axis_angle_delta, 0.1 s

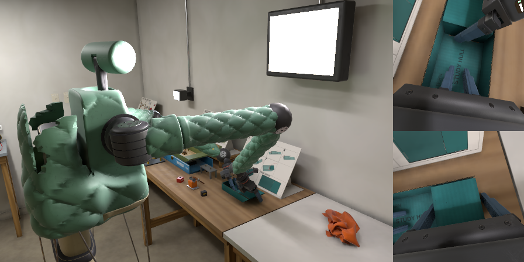R 801 -9 22, 50 -6 -87, 1 -100 7, 102. L 787 129 17, 1 -58 -81, -100 -2 0, 21. Base. Camera -207 -1162 832, 48 83 -27, 86 -51 -4

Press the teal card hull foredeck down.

right position: 0.0 0.0 0.0; rotation: -0.96 -0.25 -0.16 0.3
left position: -0.1 0.0 -0.9; rotation: 0.99 0.06 -0.10 0.5
base: 0.0 0.0 0.0
